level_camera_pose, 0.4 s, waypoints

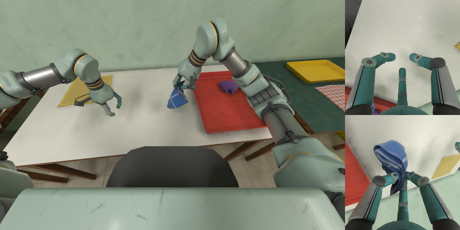R 26 359 419, -37 91 17, -82 -41 40, 1, tips 0 -11 149, 6 5 149, -5 5 149. L -297 449 353, 0 100 0, -97 0 24, 37, tips 0 26 146, 23 -13 146, -23 -13 147. Base. Head 0 54. Camera 588, 0 82 58, 100 0 0
R506590355463591517418459540001t500500500i500500500m500500500 L426612338500600500403500524037t500500500i500500500m500500500 B500500500 E500500

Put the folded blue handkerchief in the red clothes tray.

R506590355463591517418459540000t500514493i485491490m514489490 Lm499500500 B533439542
